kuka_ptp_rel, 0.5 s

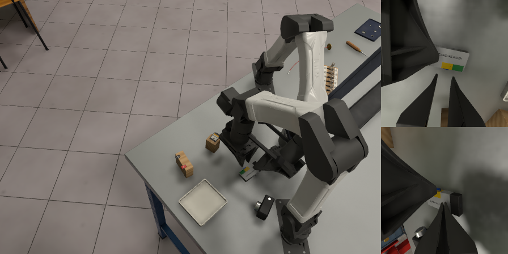R joints 96 27 107 28 126 -43, 141 102 23, 55 33 -77, -54 -56 -63, 2. L joints 59 4 120 54 90 6, 179 94 35, 1 -3 -100, 80 61 -1, 23. Camera 345 549 834, 0 -59 -81, -100 -1 0

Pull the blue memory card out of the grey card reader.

R: GRIP(2.5)
L: PTP_REL {A1 0.00, A2 0.87, A3 1.91, A4 -2.75, A5 0.25, A6 0.32}
